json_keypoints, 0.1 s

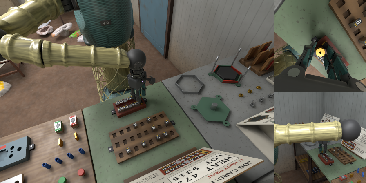R 596 93 921, 0 0 -100, 68 -73 0, 36. Base. Camera 1083 15 1529, -64 9 -76, 22 97 -6
{"arm": {"points": [595.8, 93.0, 1041.4, 577.0, 113.1, 921.3, 614.7, 72.3, 921.5]}, "base": [0.0, 0.0, 0.000]}

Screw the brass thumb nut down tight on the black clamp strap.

{"arm": {"points": [595.9, 92.7, 1041.2, 571.0, 104.3, 921.2, 621.2, 80.6, 921.3]}}
